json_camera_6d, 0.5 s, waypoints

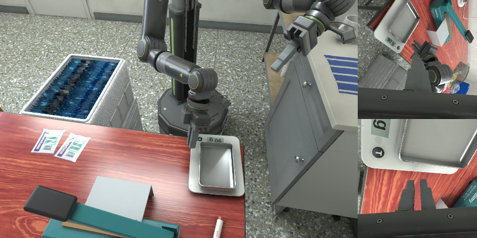R 41 77 711, -13 89 43, 29 45 -84, 9. L 267 -144 603, -61 76 23, -55 -19 -82, 0. Camera 665, -1 -65 -76
{"right": {"position": [0.041, 0.077, 0.711], "rotation": [0.948, -0.020, 0.316, 0.291, 0.452, -0.843], "gripper": 0.009}, "left": {"position": [0.267, -0.144, 0.603], "rotation": [0.574, 0.621, -0.533, -0.546, -0.194, -0.815], "gripper": 0.000}}

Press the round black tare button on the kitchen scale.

{"right": {"position": [0.070, 0.045, 0.737], "rotation": [0.905, -0.308, 0.293, 0.383, 0.291, -0.877], "gripper": 0.000}, "left": {"position": [0.212, -0.131, 0.548], "rotation": [0.576, 0.620, -0.532, -0.309, -0.437, -0.845], "gripper": 0.000}}
